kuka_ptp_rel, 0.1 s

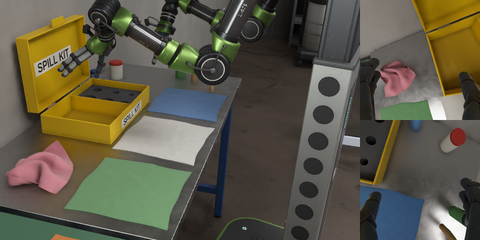R joints -6 19 91 30 -105 63, 631 -117 190, 43 -4 -90, 52 -81 28, 126, tips 0 -75 146, 12 74 147, -12 74 147. L joints 25 14 106 33 -110 57, 592 398 252, 52 24 -82, -11 -93 -34, 126, tips 0 75 145, 12 -74 147, -12 -74 147. Torso joints 750. Base. Camera -262 1413 713, 40 -81 -43, -89 -46 4

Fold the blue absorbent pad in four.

R: PTP_REL {A1 0.19, A2 -2.39, A3 4.30, A4 1.59, A5 0.71, A6 3.01}
L: PTP_REL {A1 1.24, A2 -1.40, A3 2.84, A4 1.53, A5 0.13, A6 3.42}
